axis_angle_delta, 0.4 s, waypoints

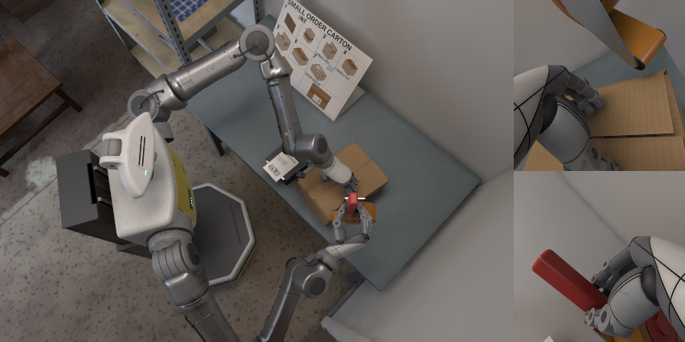R 588 -231 361, 36 93 -6, 92 -34 17, 16, tips 15 30 134, 27 63 136, 6 62 135, -11 61 130. L 612 -107 132, 2 -2 -100, -71 70 -3, 73, tips 11 -6 134, 25 -95 136, 6 -95 135, -11 -96 131. Base. Camera 340 -398 1374, 2 32 -95, 96 -26 -7

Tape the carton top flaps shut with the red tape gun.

right position: 0.1 0.0 0.0; rotation: -0.13 -0.99 0.02 0.2; gripper: 0.1; thumb: -0.2 3.3 -1.2; index: -0.5 -2.2 -1.0; middle: 0.0 -0.5 -0.3; ring: 0.0 -0.5 -0.2
left position: 0.0 0.1 -0.6; rotation: -0.30 0.95 -0.05 0.2; gripper: 7.0; thumb: 0.0 -0.2 -0.1; index: 0.0 0.0 0.0; middle: 0.0 -0.2 0.1; ring: 0.0 0.0 0.0
base: 0.0 0.0 0.0
